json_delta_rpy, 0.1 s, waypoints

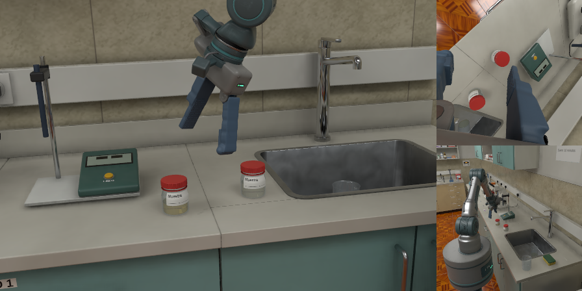R -151 677 1064, -11 49 -86, 20 86 47, 90. Camera -835 124 1276, 78 56 -28, 58 -82 -3

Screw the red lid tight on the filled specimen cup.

{"done": true}
